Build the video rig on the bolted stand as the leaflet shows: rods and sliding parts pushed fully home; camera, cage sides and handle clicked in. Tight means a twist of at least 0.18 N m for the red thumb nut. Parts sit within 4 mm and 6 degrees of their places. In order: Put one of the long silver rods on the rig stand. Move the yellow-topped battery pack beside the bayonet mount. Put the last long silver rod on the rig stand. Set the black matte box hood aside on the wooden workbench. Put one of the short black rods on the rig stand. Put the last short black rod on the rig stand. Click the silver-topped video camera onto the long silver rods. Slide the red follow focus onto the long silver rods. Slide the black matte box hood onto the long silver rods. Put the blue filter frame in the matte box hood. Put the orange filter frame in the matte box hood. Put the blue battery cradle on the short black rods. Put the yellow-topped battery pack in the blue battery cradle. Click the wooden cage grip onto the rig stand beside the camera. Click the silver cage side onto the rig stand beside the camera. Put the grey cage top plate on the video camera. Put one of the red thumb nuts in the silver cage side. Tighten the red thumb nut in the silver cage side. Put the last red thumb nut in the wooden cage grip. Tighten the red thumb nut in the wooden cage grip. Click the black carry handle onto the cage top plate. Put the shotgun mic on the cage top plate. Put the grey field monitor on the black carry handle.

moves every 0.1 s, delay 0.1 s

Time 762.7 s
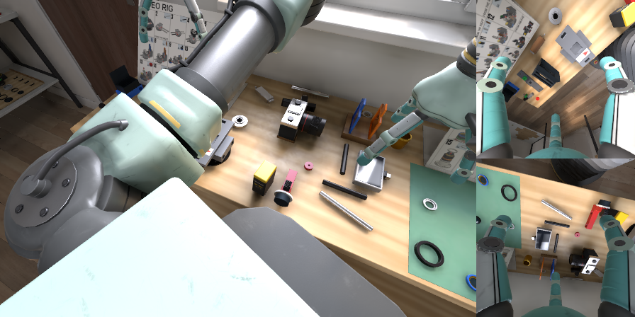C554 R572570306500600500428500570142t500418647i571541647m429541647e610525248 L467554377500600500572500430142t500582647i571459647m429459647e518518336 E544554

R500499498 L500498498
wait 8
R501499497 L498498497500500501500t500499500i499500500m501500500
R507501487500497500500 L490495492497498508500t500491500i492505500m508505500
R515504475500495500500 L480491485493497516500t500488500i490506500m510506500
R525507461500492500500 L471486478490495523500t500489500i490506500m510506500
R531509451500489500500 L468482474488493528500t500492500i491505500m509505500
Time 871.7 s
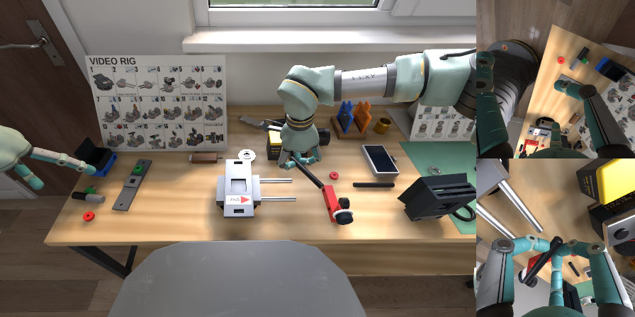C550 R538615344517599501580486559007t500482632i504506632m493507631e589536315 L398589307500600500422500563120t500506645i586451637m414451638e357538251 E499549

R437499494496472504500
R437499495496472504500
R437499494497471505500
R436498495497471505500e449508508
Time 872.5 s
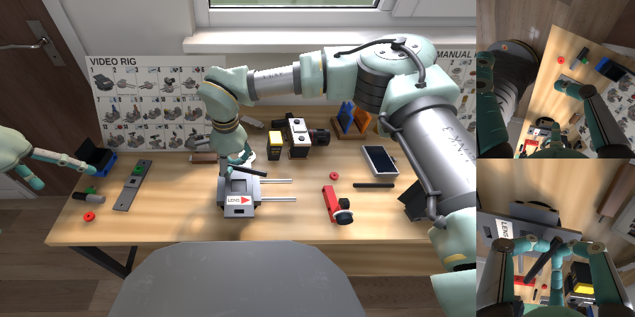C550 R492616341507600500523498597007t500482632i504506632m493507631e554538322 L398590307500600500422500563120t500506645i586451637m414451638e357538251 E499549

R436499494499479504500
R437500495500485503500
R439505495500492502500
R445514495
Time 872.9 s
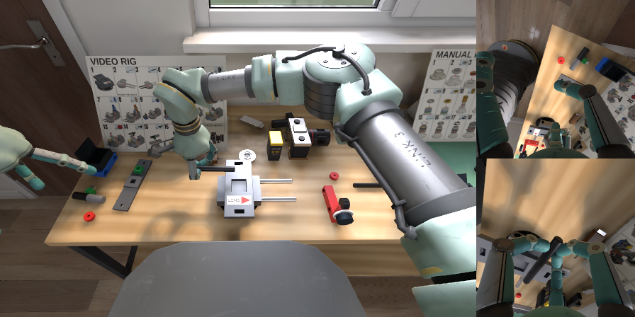C550 R469616339503600500496500600007t500482632i504506632m493507631e534540320 L398590307500600500422500563120t500506645i586451637m414451638e357538251 E499549

R462530496
R483541498
R505536499
R517521499
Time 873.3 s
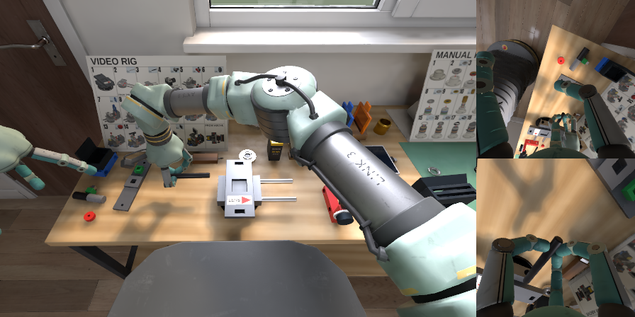C550 R454625338503600500493501600007t500482632i504506632m493506631e518548315 L399590307500600500422500563120t500506645i586451637m414451638e358538251 E499549

R517507499
hold
hold
hold
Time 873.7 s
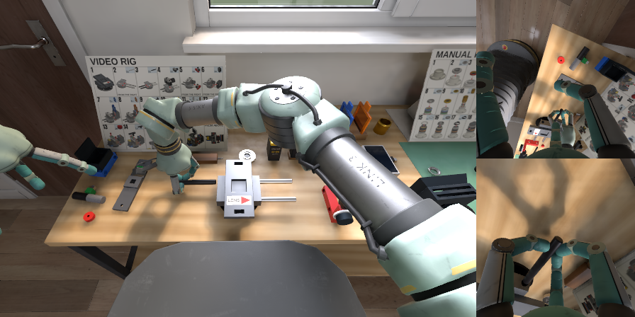C550 R458631338502600500493500600007t500482632i504506632m493506631e521551317 L399590307500600500422500563120t500506645i586451637m414451638e357538251 E499549

R501498499
hold
hold
hold
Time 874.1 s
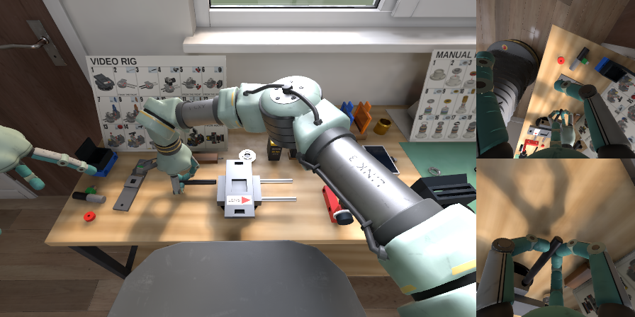C550 R458631338502600500493500600007t500482632i504506632m493506631e522551317 L399590307500600500422500563120t500506645i586451637m414451638e357538251 E499549

hold
R502498499
hold
Ri485483481m517486480
R502499499
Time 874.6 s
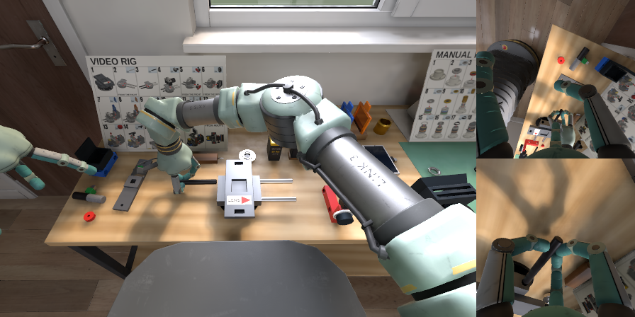C550 R459631338502600500493500600007t500482632i504506632m493506631e522551317 L399590307500600500422500563120t500506645i586451637m414451638e357538251 E499549

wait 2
R504499499500500501500
R506498499500499503500
R508498499
R509498499
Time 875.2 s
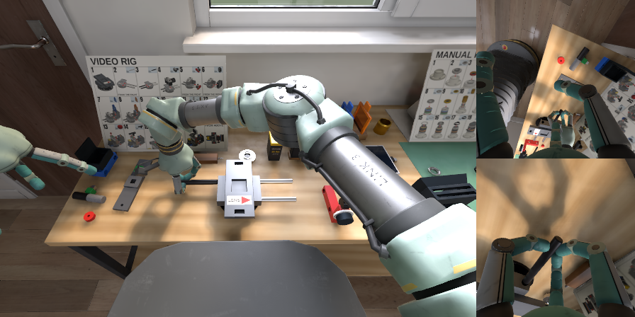C550 R460631338501600500493500600007t500482632i504506632m493506631e524551318 L399590307500600500422500563120t500506645i586451637m414451638e357538251 E499549

hold
hold
hold
hold
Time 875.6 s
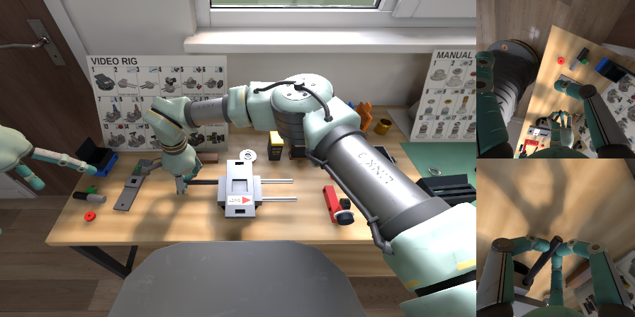C550 R461631338499600500492500600007t500482632i504506632m493506631e527551318 L399590307500600500422500563120t500506645i586451637m414451638e358538251 E499549

R501500500
R497500500
R496500499
hold
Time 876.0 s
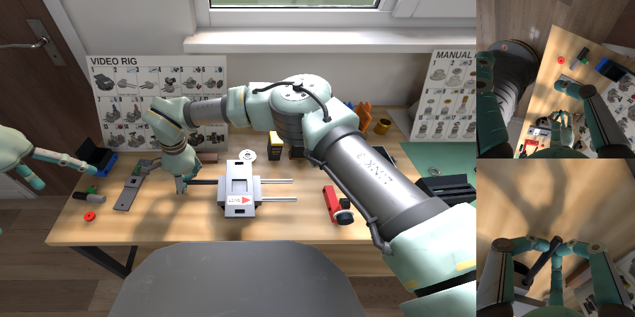C550 R460631338499600500493500600007t500482632i504506632m493506631e525551318 L399590307500600500422500563120t500506645i586451637m414451638e357538251 E499549

hold
R500498499
hold
hold
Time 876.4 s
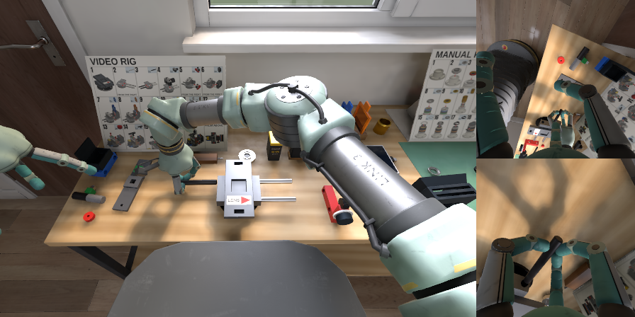C550 R459631338499600500492500600007t500482632i504506632m493506631e524552318 L398590307500600500422500563120t500506645i586451637m414451638e357538251 E499549

hold
R503498499500502498500
R505497500500503496500
R507498500500503496500
R508498499
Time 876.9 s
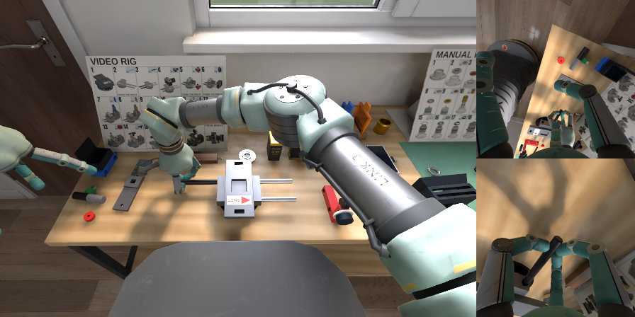C550 R459631338502600500494500600007t500482632i504506632m493506631e523551317 L398590307500600500422500563120t500506645i586451637m414451638e357538251 E499549

hold
hold
R502498499
hold
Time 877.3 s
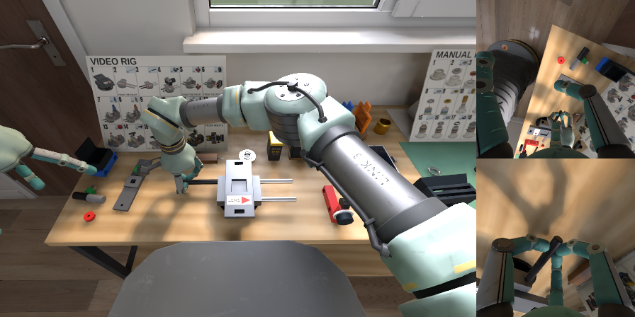C550 R461631338503600500496500600007t500482632i504506632m493506631e523551317 L399590307500600500422500563120t500506645i586451637m414451638e357538251 E499549

hold
R511499499e508504503
R521499499e520502506
R529499499e528501508
R529498499
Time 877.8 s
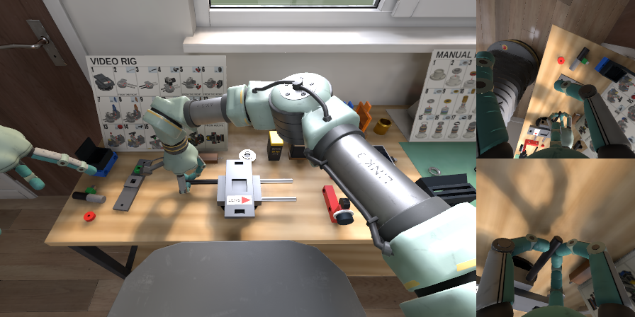C550 R464631338504600500495501600007t500482632i504506632m493506631e527551319 L399590307500600500422500563120t500506645i586451637m414451638e357538251 E499549

R524498499
R518499499
R513499499
R511499499
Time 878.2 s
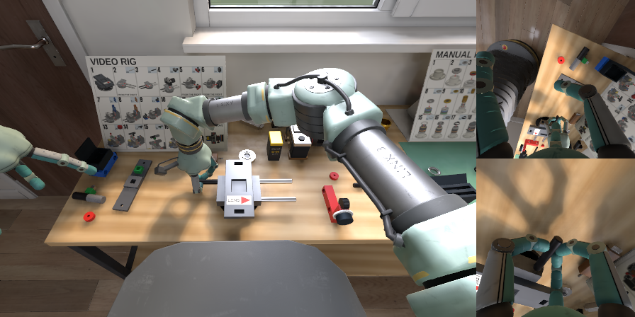C550 R472630338503600500495500600007t500482632i504506632m493506631e535550321 L398590307500600500422500563120t500506645i586451637m414451638e357538251 E499549

R508500499t500516492i485484482
hold
hold
hold
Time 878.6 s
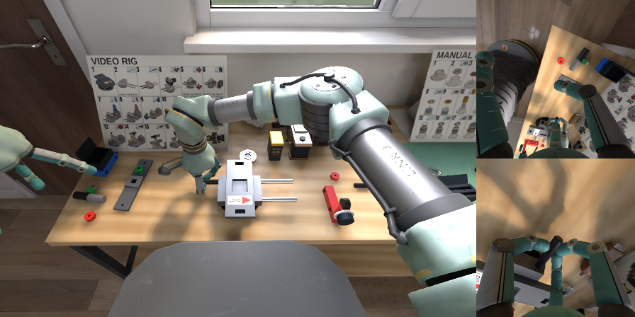C550 R474630338503600500495500600007t500482632i505506632m494506631e538550321 L399590307500600500422500563120t500506645i586451637m414451638e358538251 E499549

R504499499t500508496i491491492m509492491
R501499499t500500499i499500500m500499500
R500499499t500498500i501501500m499501500
Rt500498500i502501500m497501500
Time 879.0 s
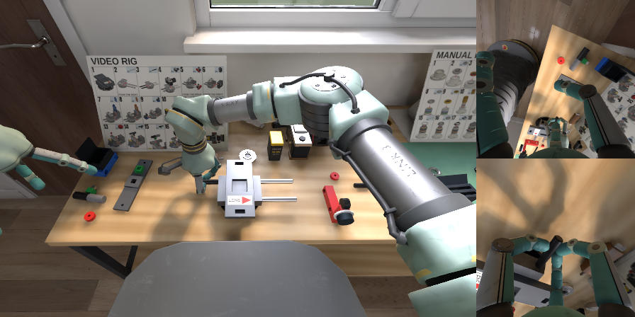C550 R474630338503600500496500600008t500481632i505506632m493506632e538549321 L399590307500600500422500563120t500506645i586451637m414451638e358538251 E499549

Rt500497500i503501500m497502500
Rt500493501i511505500m490505500
Rt500488501i518508499m487506500
Rt500493501i515506500
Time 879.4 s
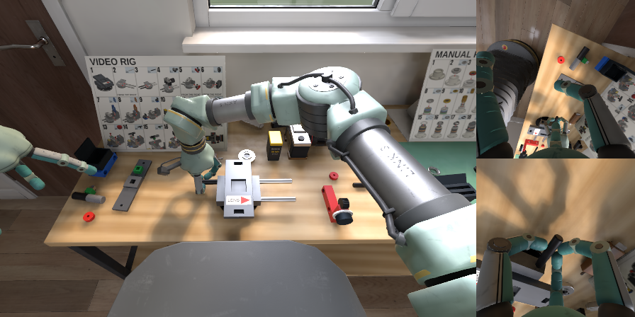C550 R473630338504600500496501600017t500476632i509508632m489509632e536550321 L398590307500600500422500563120t500506645i586451637m414451638e357538251 E499549

Rt500500499i508503501m493502501
Rt500505500i502500501
hold
hold
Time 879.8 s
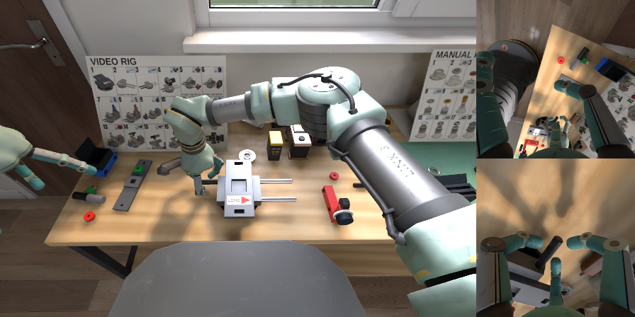C550 R473630338504600500495501600038t500472632i523514633m478513632e536550321 L398590307500600500422500563120t500506645i586451637m414451638e357538251 E499549

R501492499t500501500
R501485499
R501475499
R502469499
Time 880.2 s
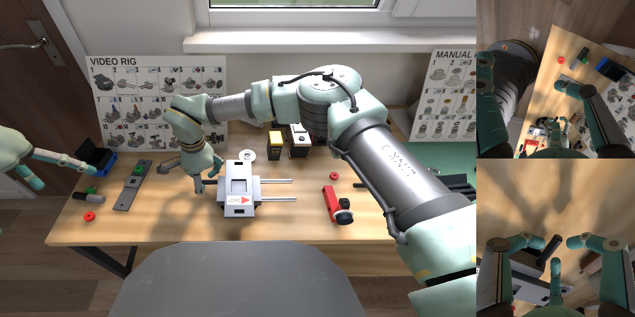C550 R473629338503600500495501600036t500474633i523513633m478513633e537548321 L398590307500600500422500563120t500506645i586451637m414451638e357538251 E499549

R501468499
R501472499
R501482499
hold
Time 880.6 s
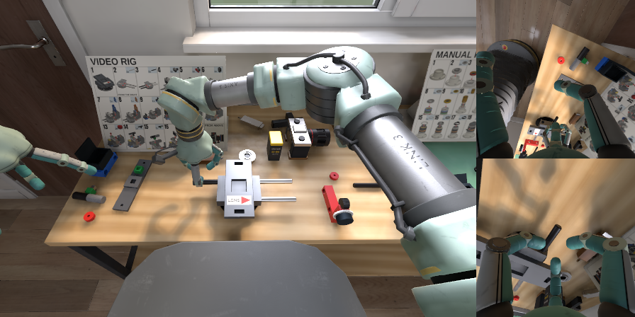C550 R473619338503600500495500600036t500474633i523513633m478513633e537541321 L398590307500600500422500563120t500506645i586451637m414451638e357538251 E499549

hold
hold
hold
R515499499501504500500t500499500m499501500
R531500498501508500500
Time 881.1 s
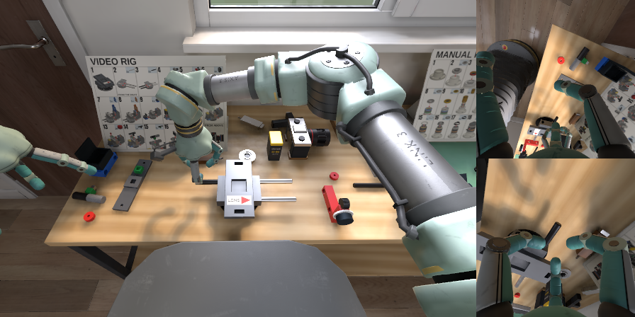C550 R473617338503600500495501600036t500474633i523513633m478513633e538540321 L398590307500600500422500563120t500506645i586451637m414451638e357538251 E499549

R549501498501512500500
R560501498500515501500
R565502498500517501500
R567502498500517501500e564503496
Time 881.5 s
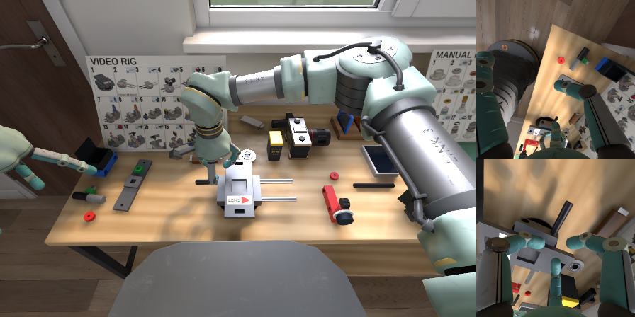C550 R487617338503600500508499600037t500473633i523513633m477514633e552539322 L399590307500600500422500563120t500506645i586451637m414451638e357538251 E499549

R567502498501517500500e563504492
R567502498501517500500
R567502498500518500500
R567502498500518500500
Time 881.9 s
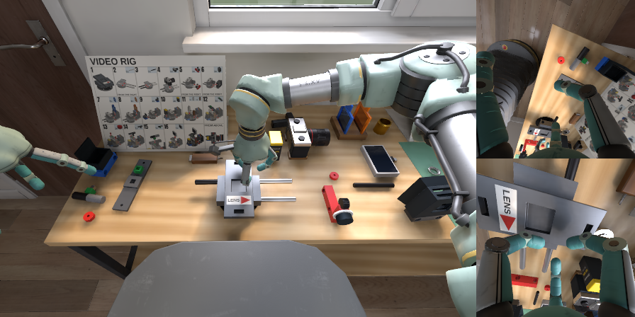C550 R510618338502600501529499596037t500473633i523513633m477514633e575540320 L398590307500600500422500563120t500506645i586451637m414451638e357538251 E499549

R567502498500517500500
R567502498500517500500
R567502498500517500500
R566502498500517500500
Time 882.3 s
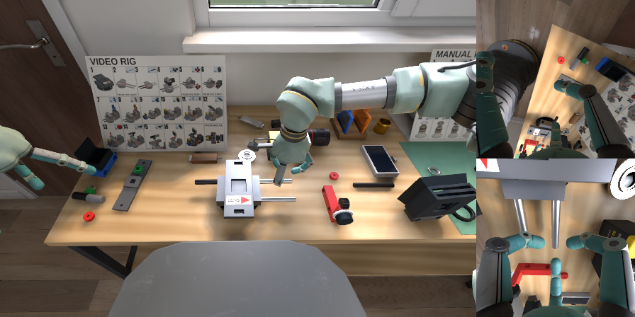C550 R534619338502600500548499588037t500473633i523513633m477514633e595540312 L398590307500600500422500563120t500506645i586451637m414451638e357538251 E499549

R567502498500517500500
R567502498500517500500
R567502498501518500500
R567502498501518500500
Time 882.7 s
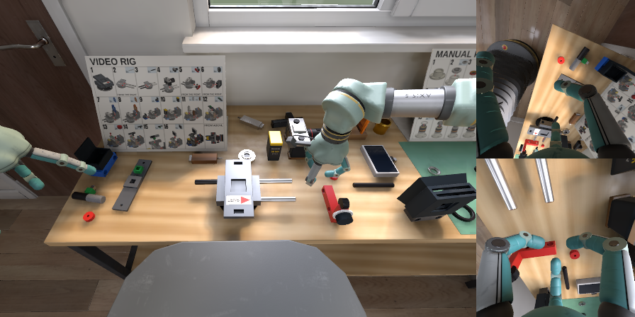C550 R557620337501600500566499575037t500473633i523513633m477514633e613541300 L398590307500600500422500563120t500506645i586451637m414451638e356538251 E499549

R567502498500517500500
R566502498500517500500
R558502498500515500500
R547501498500512500500
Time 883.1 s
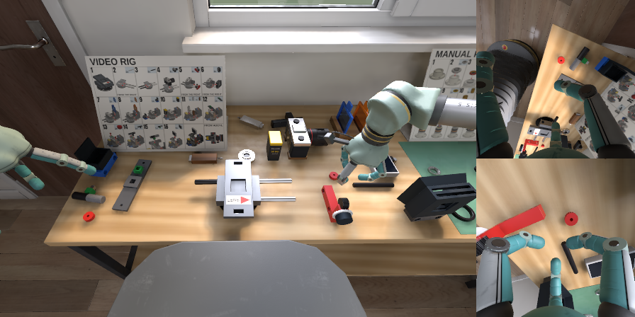C550 R580622337501600500580499560037t500473633i523513633m477514633e625542287 L398590307500600500422500563120t500506645i586451637m414451638e356538251 E499549

R529500499500507500500
hold
R503499499
R500499499
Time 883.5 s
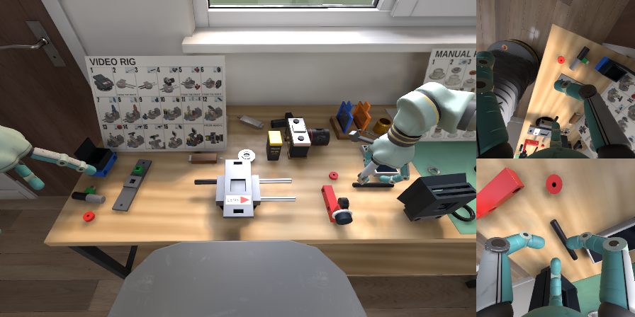C550 R593622337500600500586500550037t500473633i523513633m477514633e630543281 L398590307500600500422500563120t500506645i586451637m414451638e356538251 E499549

hold
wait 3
R499499499
R498499499
hold
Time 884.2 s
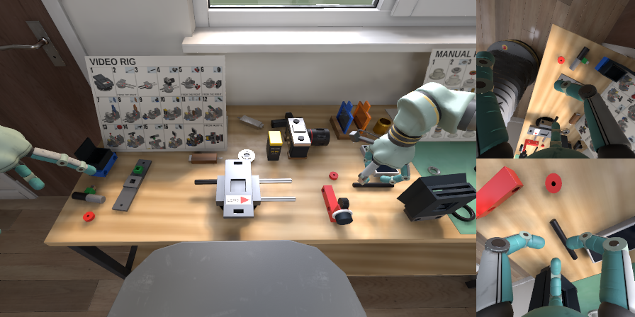C550 R593622337501600500586500550037t500473633i523513633m477514633e630543281 L398590307500600500422500563120t500506645i586451637m414451638e356538251 E499549

hold
hold
R500510500500501500500
R499521501
R499529501
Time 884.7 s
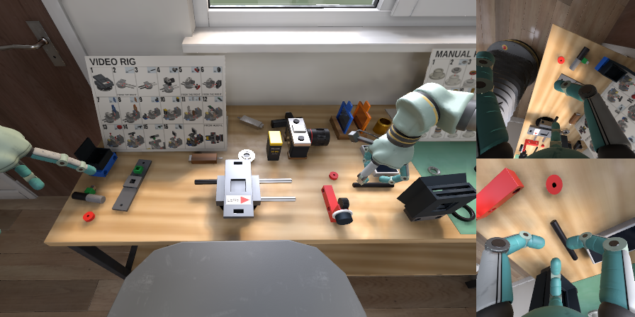C550 R592623337501600500586500550037t500473633i523513633m477514633e630544281 L398590307500600500422500563120t500506645i586451637m414451638e356538251 E499549

R499529501
R500527500
R500523499501500501500
R500514499
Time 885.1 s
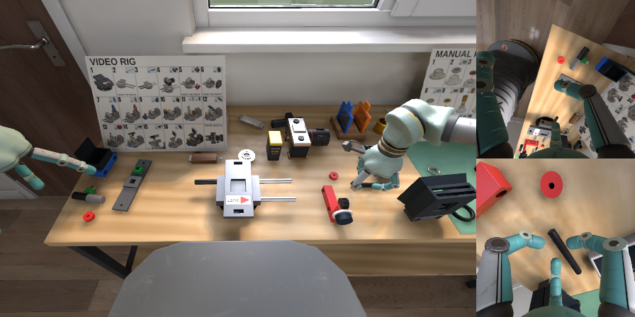C550 R592633338501600499587500550037t500473633i523513633m477514633e628549283 L398590307500600500422500563120t500506645i586451637m414451638e356538251 E499549

R500506499
hold
hold
hold
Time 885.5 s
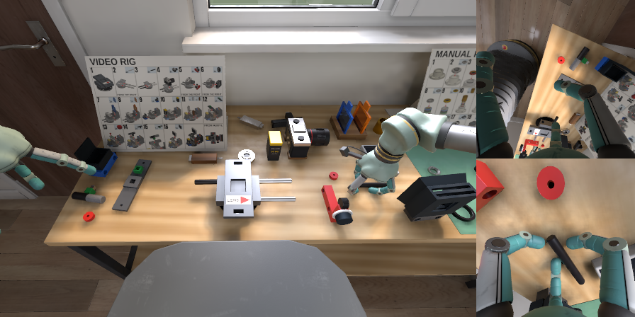C550 R592637338500600500587500550037t500473633i523513633m477514633e628551283 L398590307500600500422500563120t500506645i586451637m414451638e356538251 E499549

Rt500506500i496497500m504497500
hold
Ri495497500m504497500
Rt500503500i495497500m505497500
Rt500503500i495497500m505498500
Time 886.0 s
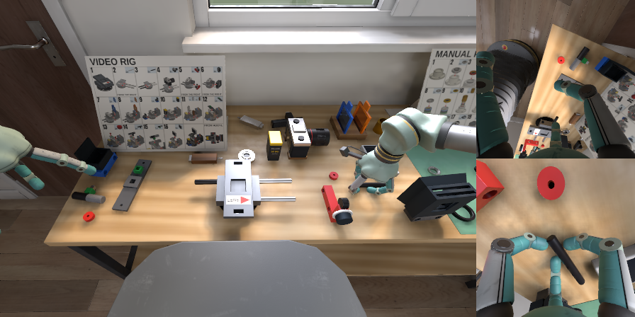C550 R592637338500600500587500550027t500479633i518510633m481511633e628551283 L398590307500600500422500563120t500506645i586451637m414451638e356538251 E499549

Rt500503500i495497500m505498500
Rt500504500i500500499m501500500
Rt500505499i500500499
Rt500505499
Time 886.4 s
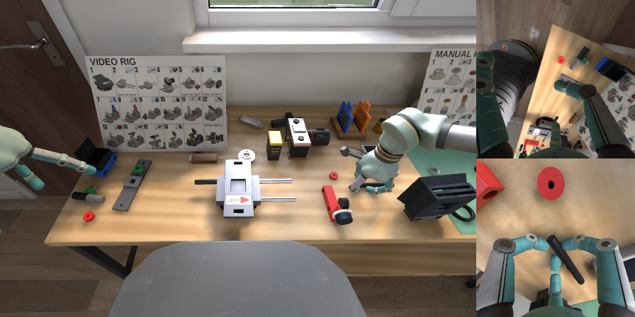C550 R592637338500600500587500550021t500482634i517510634m484509633e628551283 L398590307500600500422500563120t500506645i586451637m414451638e356538251 E499549

Rt500502497i493496496m506497496
Rt500507494i484491490m514492490
Rt500512490i478487482m520489483
Rt500513491i478487481m519491486
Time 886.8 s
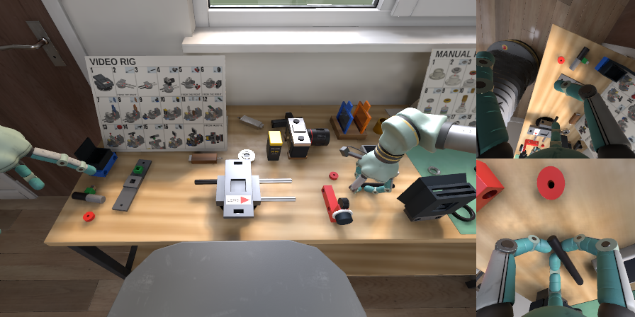C550 R592637338500600500587500550014t500486631i515509632m488504629e628551283 L398590307500600500422500563120t500506645i586451637m414451638e356538251 E499549

Rt500511494i477485481m516498491
Rm514502495
Ri480483482m514503494
Ri481482481m515503493
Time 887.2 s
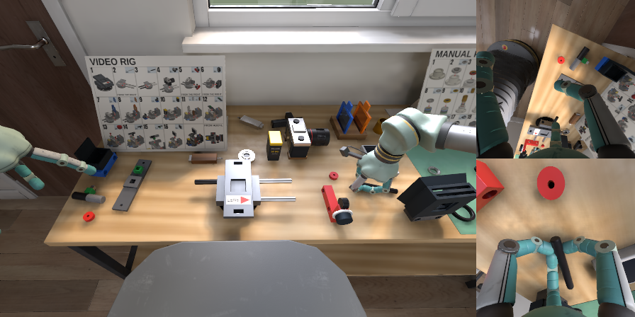C550 R592637338500600500587500550009t500489629i513511632m491499628e628551283 L398590307500600500422500563120t500506645i586451637m414451638e356538251 E499549

Rm515504492
R500493499
R500482499i481481480m515505493
R500473499
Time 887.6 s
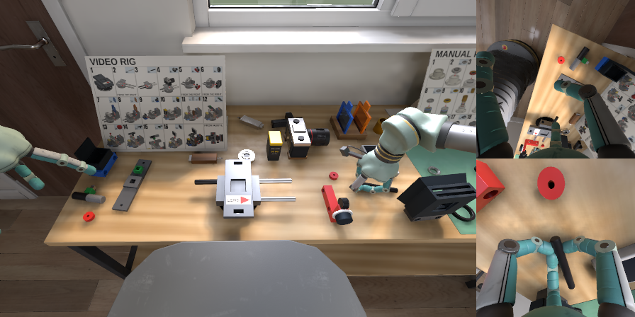C550 R592637337500600500587500550008t500489629i513511632m491499628e628550283 L398590307500600500422500563120t500506645i586451637m414451638e356538251 E499549

R500468499
R500473499i481481479m515506493
R500482499
R501492499i481480478m516508493
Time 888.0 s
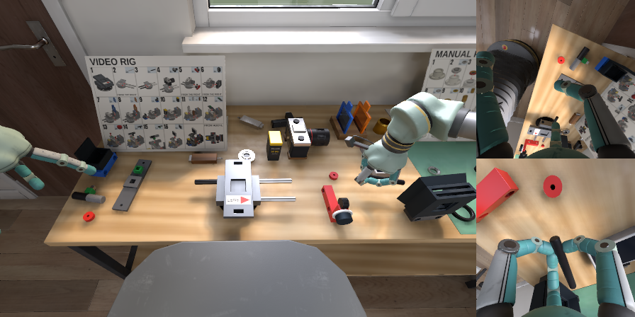C550 R592627338500600500587500550008t500489629i514510632m491499628e630546282 L398590307500600500422500563120t500506645i586451637m414451638e356538251 E499549

hold
Rt500508495m515508494
hold
R500499499
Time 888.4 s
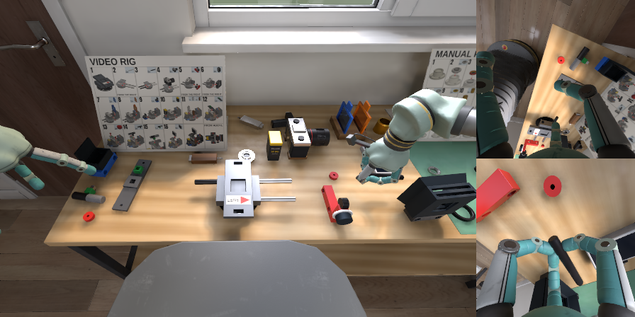C550 R592626338500600500587500550008t500489629i516509633m492501629e630546281 L398590307500600500422500563120t500506645i586451637m414451638e356538251 E499549

Ri478481477m514508494
hold
hold
R488496498t500509493i476488482m513495488
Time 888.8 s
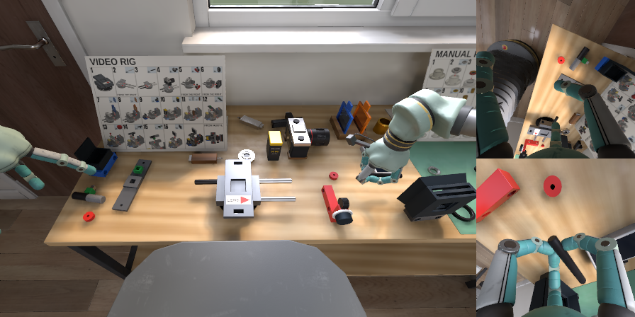C550 R592626338500600500587500550008t500489629i517508633m493501629e630546281 L398590307500600500422500563120t500506645i586451637m414451638e356538251 E499549

R474492496500500499500
R457488494
R446485492
R440484491i480484482m514498489
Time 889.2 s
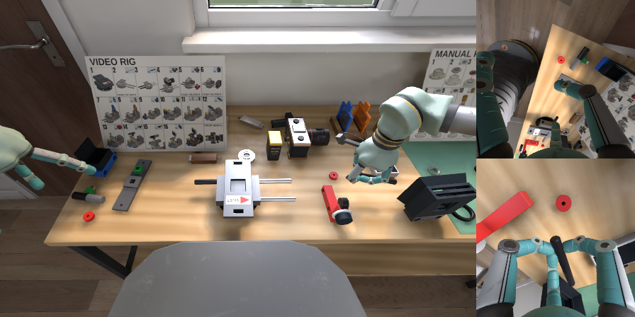C550 R582624336501600500587499550008t500490629i514511632m492499628e627545285 L398590307500600500422500563120t500506645i586451637m414451638e356538251 E499549

R438483491500499500500
R438484491
R438485491500499500500
R438488491i480483482m515499489
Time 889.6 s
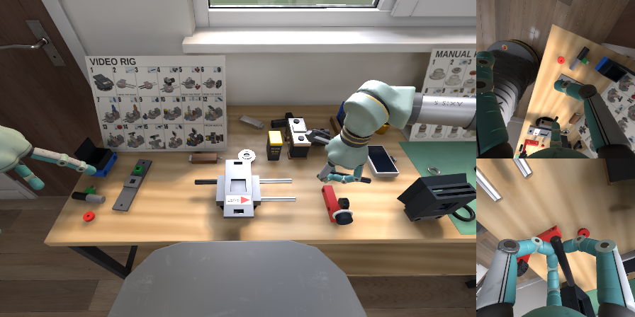C550 R561618334501600500586499551008t500490629i514511632m492499628e619543295 L398590307500600500422500563120t500506645i586451637m414451638e356538251 E499549

R438491491500499499500
R437495491
R437497491
R437499491i481482482m515500489
